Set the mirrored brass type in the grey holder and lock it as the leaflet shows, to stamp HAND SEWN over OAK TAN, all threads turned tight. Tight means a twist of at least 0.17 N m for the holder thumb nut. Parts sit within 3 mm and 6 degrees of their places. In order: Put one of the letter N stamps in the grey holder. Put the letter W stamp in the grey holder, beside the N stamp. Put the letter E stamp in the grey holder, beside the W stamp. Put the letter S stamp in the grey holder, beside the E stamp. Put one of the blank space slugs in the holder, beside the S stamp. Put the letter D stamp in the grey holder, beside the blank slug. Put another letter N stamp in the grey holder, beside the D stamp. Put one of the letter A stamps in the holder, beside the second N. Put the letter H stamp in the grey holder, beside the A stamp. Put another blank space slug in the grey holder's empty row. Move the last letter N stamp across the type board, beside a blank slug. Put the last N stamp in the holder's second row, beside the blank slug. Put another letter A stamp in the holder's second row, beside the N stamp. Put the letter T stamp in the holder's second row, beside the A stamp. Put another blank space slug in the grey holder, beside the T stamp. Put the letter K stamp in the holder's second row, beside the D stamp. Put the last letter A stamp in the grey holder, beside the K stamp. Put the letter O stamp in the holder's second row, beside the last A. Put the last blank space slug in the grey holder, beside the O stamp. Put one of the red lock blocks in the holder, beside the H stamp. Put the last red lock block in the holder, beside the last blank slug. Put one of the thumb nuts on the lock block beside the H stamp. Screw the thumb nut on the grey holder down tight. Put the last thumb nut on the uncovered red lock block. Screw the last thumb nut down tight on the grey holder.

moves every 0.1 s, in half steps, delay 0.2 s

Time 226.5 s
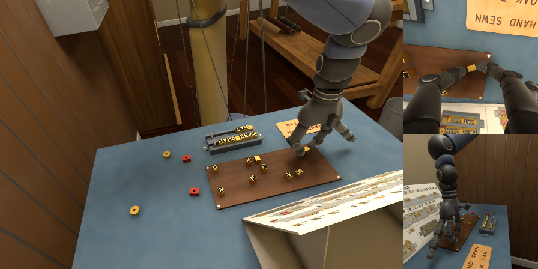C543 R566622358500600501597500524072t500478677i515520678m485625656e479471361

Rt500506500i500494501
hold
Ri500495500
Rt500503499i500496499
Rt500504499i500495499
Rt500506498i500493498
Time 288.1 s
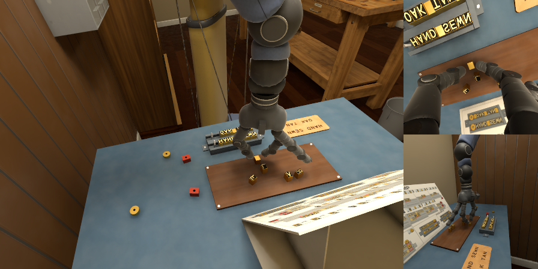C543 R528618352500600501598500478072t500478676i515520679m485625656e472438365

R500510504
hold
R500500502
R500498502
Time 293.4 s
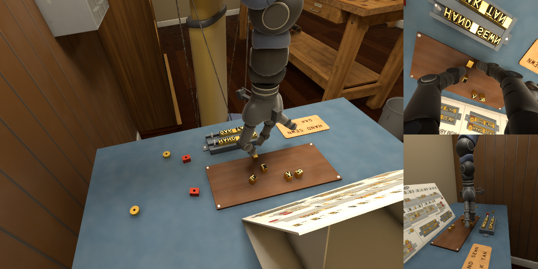C543 R528614356500600500578500563073t500478676i515521678m485625656e474433365

R503500504500438498500
R502502504500452498500
R500506504500470500500
R500508502498488500500
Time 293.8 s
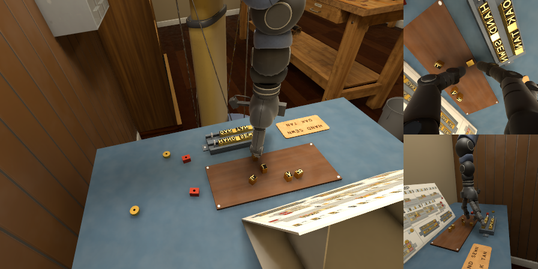C543 R529614356500600500532500595073t500478676i515521678m485625656e476433365

R500504502498496500500
R500500502
hold
hold
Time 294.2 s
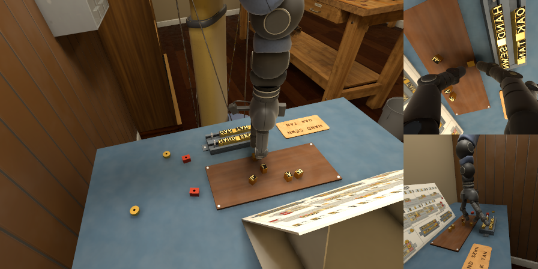C543 R529616356500600500517500598073t500478676i515521678m485625656e476434364

hold
R498504504500504500500
R496510502500508500500
R496516502500506500500
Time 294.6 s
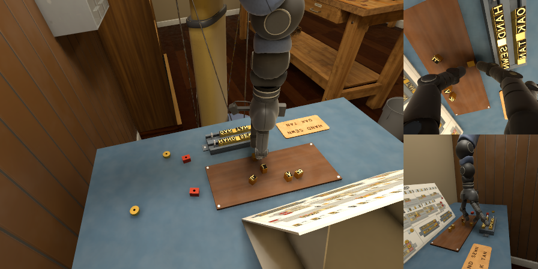C543 R529617356500600500518500598073t500478676i515521678m485625656e476434364

R498518502
R498516504
R498510502
R500504502
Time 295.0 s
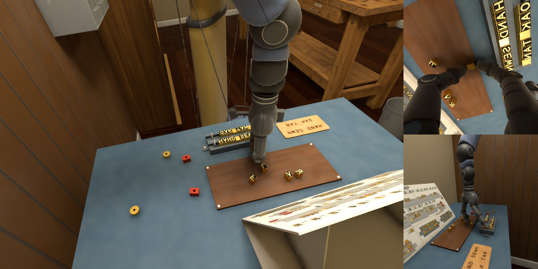C543 R529621356500600500521500598073t500478676i515521678m485625656e476438363

R500500504
hold
hold
hold
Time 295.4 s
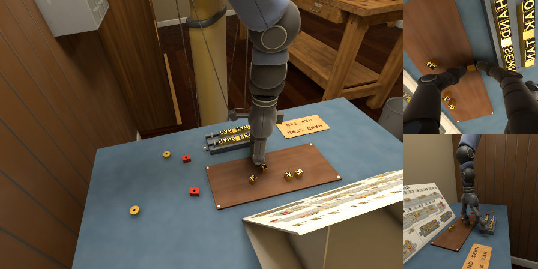C543 R529622356500600500521500598073t500478676i515521678m485625656e476440363

Rt500506500i500493500
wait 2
Rt500503500
Rt500504500i500495499
Rt500506500i500493499
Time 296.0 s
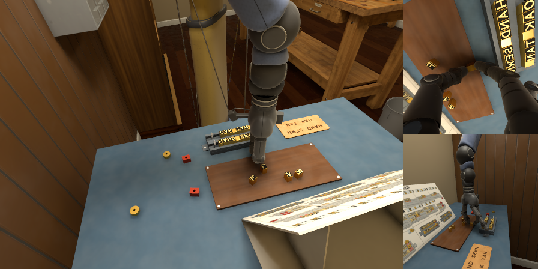C543 R529622356500600500521500598066t500482677i515517679m485625656e476440363

Rt500507499i500491498
Rt500507498i500489496
Rt500507497i500488495
Rt500507496i500487494
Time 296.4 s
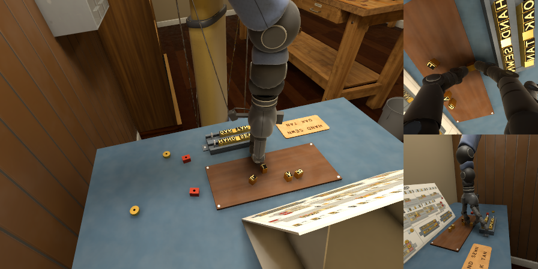C543 R529622356500600500521500598065t500484678i515517679m485625656e476440363

hold
hold
R500482502
R500466502
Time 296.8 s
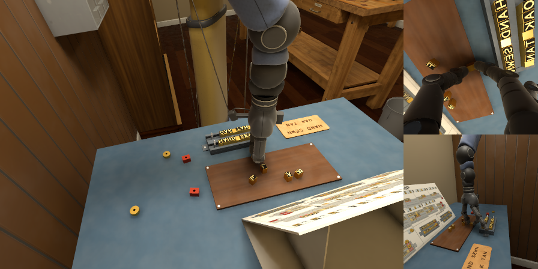C543 R529622356500600500521500598064t500484677i515516679m485625656e476440363

R498448504
R491438509500502500500
R468448530
R444468550500502500500
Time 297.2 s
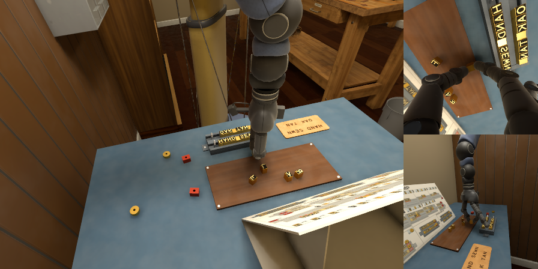C543 R529616356500600500521500598064t500484677i515516678m485625656e476434364

R426482564500504498500
R421492567502504498500
R424498565502504500500
R430502560
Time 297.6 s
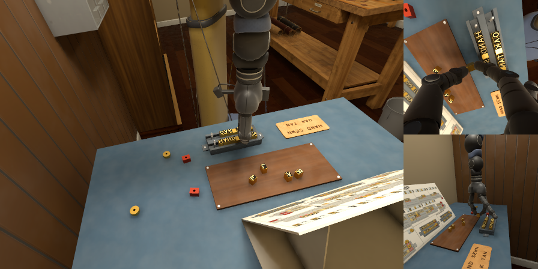C543 R518609365500600500523500597064t500484677i515515678m485625656e476421367

R448510546500502500500
R464520534
R480520520
R493516507
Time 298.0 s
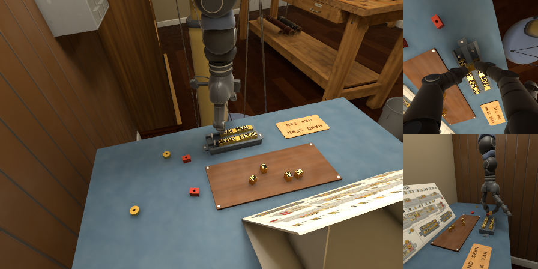C543 R504610378500600500525500597064t500484677i515515678m485625656e476417368

hold
R500502502
hold
hold
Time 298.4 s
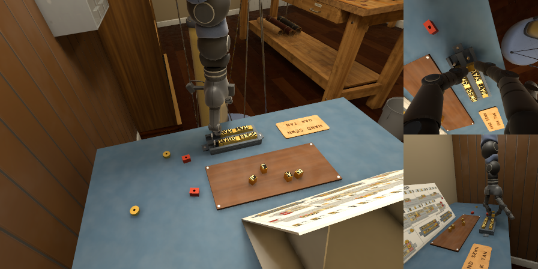C543 R502614380500600500525500597064t500484677i515515678m485625656e476421367

hold
R500506504500498500500
R500516504500494500500
R498518502
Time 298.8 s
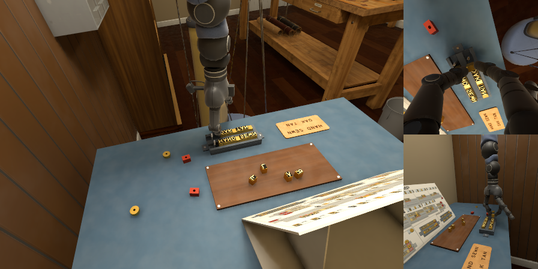C543 R502614380500600500525500597064t500484677i515515678m485625656e476421367

R500512502
R502506504
R500502504
R500502502t500501500i500498499
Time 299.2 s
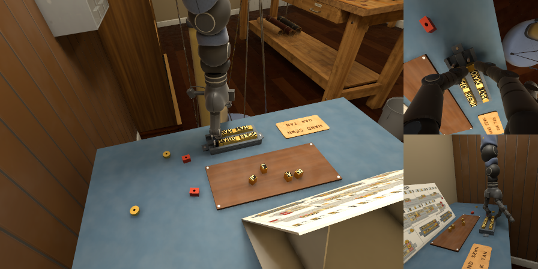C543 R502618380500600501523499597064t500484677i515516678m485625656e476425366

R502504502i500497499
R504502502i500495499
R504502502i500493498
Ri500490497
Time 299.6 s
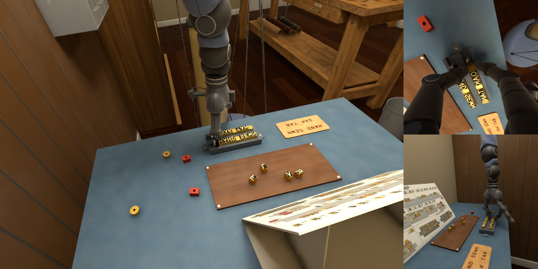C543 R502619380500600500523500597065t500484677i515517679m485625656e476427366

Ri500488495
hold
hold
Rt500489500i500504501
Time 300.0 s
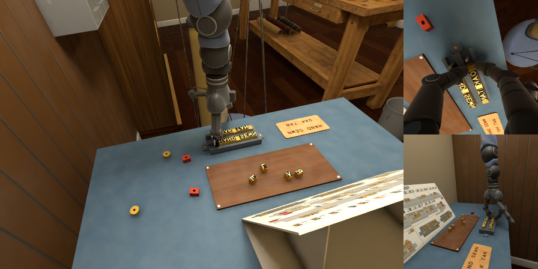C543 R502619380500600500523500597064t500484677i515516679m485625656e475427366

Rt500485499i500507501
Rt500486499i500508501
Rt500483500i500505500
Rt500483503i500499500
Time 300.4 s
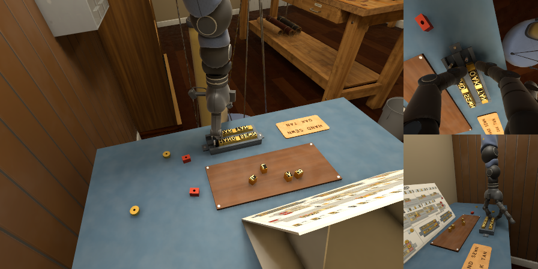C543 R502620381500600500523500597070t500480674i515520679m485625656e475427366

Rt500484506i500496499
Rt500492507
Rt500494506i500497500
hold
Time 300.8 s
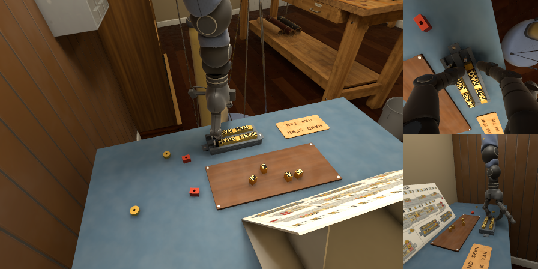C543 R502619381500600501523500597074t500477674i515520679m485625656e475427366

hold
hold
hold
hold
Rt500492503
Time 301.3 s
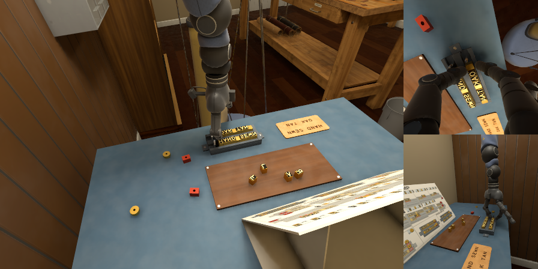C543 R502619381499600500523500597070t500479677i515518679m485625656e476427366

hold
Rt500492503
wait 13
R500494498
R500488498
R500478498
R498468496
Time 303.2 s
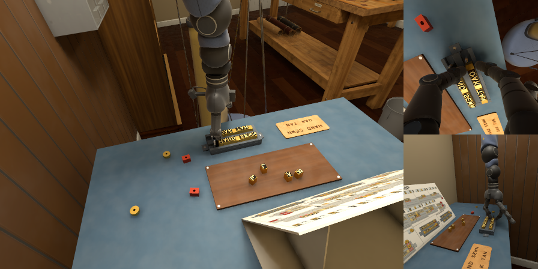C543 R502619381500600501523499597070t500479677i515518679m485625656e476427366

R489462491498498500500
R476462485498496500500
R457474473500492500500i500501500
R441486459500488498500i500502499
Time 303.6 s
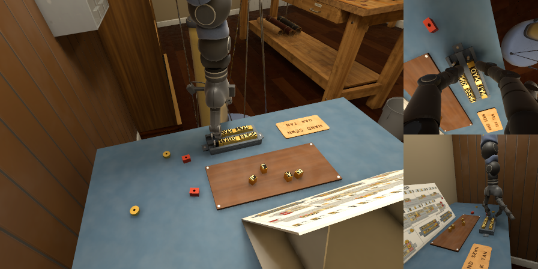C543 R501614380500600500522500597077t500473679i515518679m485625656e476421367

R428496449500488498500
R426500449500486500500
R431508451500486500500
R442516461498490500500
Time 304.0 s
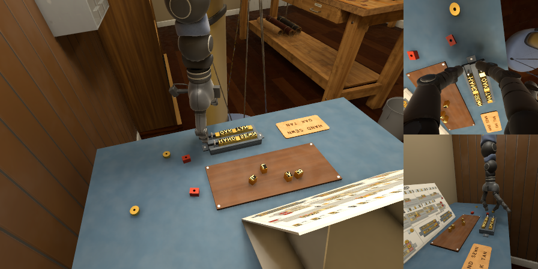C543 R489610371500600500515500599078t500472679i515520678m485625656e477414369

R462528477498494500500
R483536490
R494530499
R498518502
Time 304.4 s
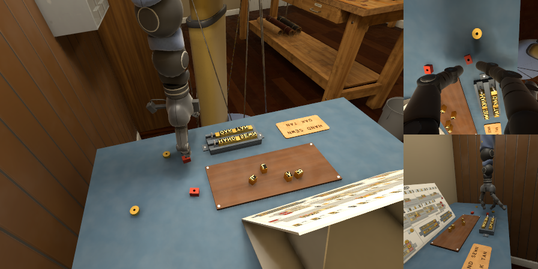C543 R477615362500600500507500600079t500472679i515520678m485625656e477418368

hold
R502500502
R500498502
hold
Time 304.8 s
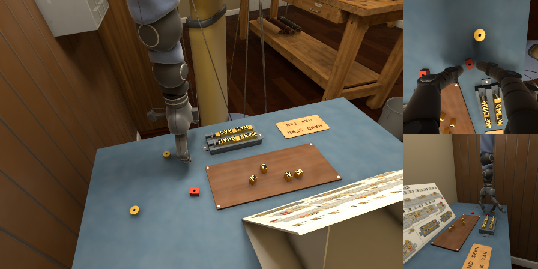C543 R476620362500600500507500600079t500472679i515520678m485625656e476423367

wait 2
Rt500502500
Rt500505498
Rt500505498
Rt500504498
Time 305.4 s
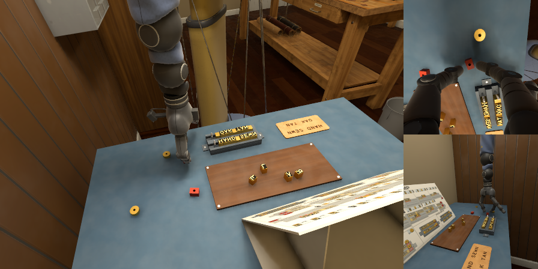C543 R476620362500600500507500600078t500472679i515520678m485625656e476423367

hold
Rt500502499
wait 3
R498500500500498500500
R497502496
R498504498500498500500
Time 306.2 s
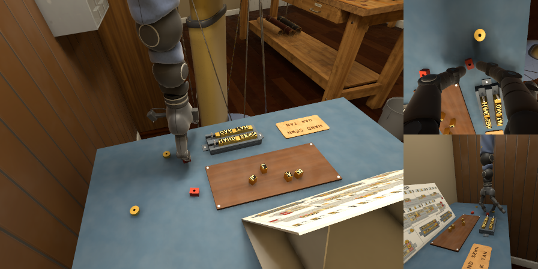C543 R476620362500600500507500600072t500478677i515520678m485625656e476423367

R500508500
R500514502
R500516502
R500514502
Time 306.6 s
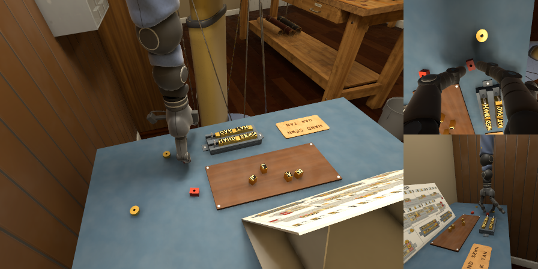C543 R476621361500600500506500600072t500478677i515520678m485625656e476424366

R500508502
R500504504
hold
hold
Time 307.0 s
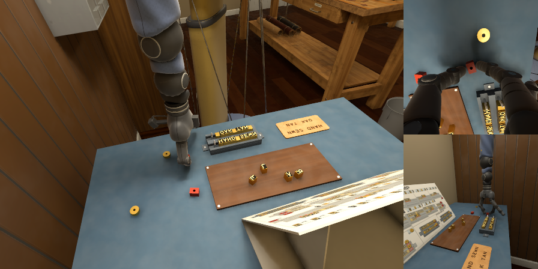C543 R476625361500600500506500600072t500478677i515520678m485625656e475428366

R500498502
hold
hold
Rt500506500i500494500
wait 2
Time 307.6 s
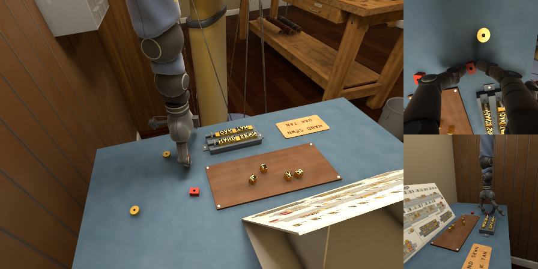C543 R476625361500600500506500600072t500478677i515520678m485625656e475428366

Rt500503500
Rt500504500i500495499
Rt500505499i500493498
Rt500506498i500491497
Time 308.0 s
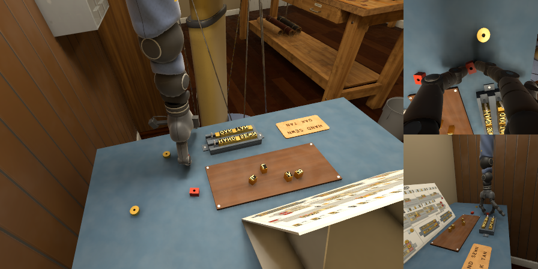C543 R476625361500600500506500600066t500483677i515517679m485625656e475428366

Rt500506497i500490496
Rt500507496i500489495
hold
hold
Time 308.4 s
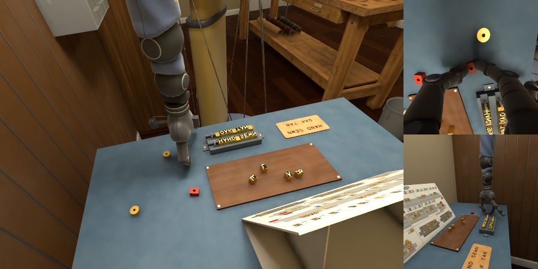C543 R476625361500600500506500600064t500484677i515516679m485625656e475428366

hold
R500484502
R500470502
R500454502
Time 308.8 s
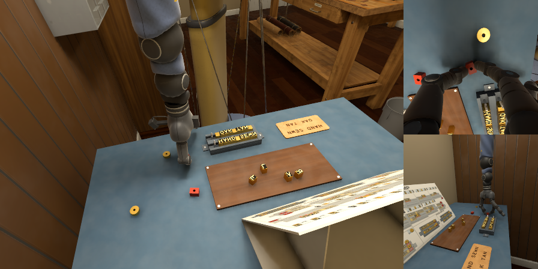C543 R476625361500600500506500600064t500484676i515516678m485625656e475428366

R503444504
R519438508500504500500
R538444517500508500500
R562460524500514500500
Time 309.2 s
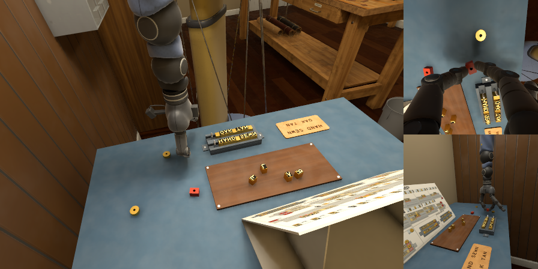C543 R477615361500600500506500600064t500484676i515516678m485625656e477420367

R577482529500518500500
R579496530502518500500
R571500527502516500500
R558504523500512500500
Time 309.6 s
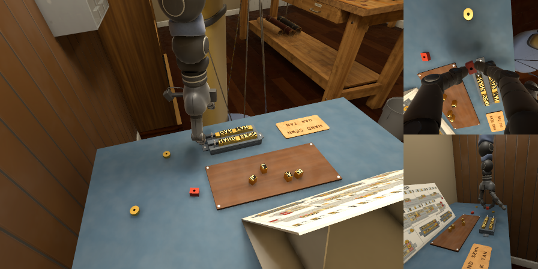C543 R491608366500600500517500599064t500484676i515516678m485625656e478412370

R542508519500510500500
R521512513
R507512507
R500506504
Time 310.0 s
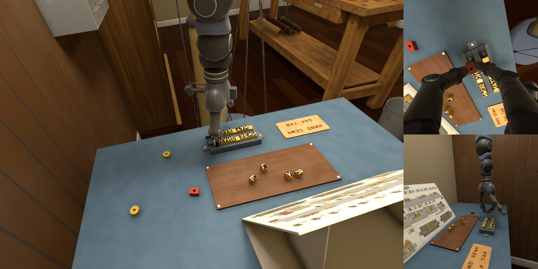C543 R503610370500600500526500597064t500484676i515516678m485625656e477416369

R498500502
R498498502
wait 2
R490502501500498504500
R480506500499498506500
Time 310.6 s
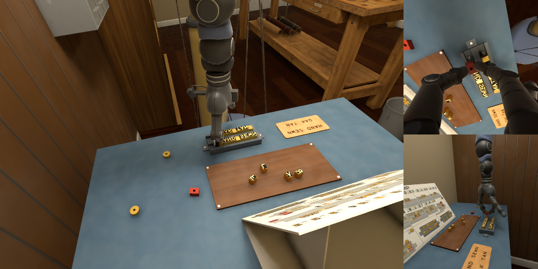C543 R503612370500600500526500597064t500484676i515516678m485625656e477419368

R484508500497498508500
R492508501497498508500
R496508502499500506500
R498506502
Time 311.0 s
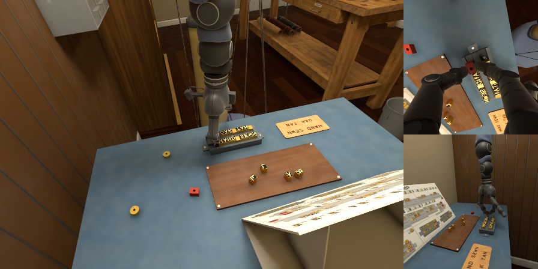C543 R500614370496600500524501597064t500484676i515516678m485625656e477420367

R498504502
R498504504
R498506504
R500508502
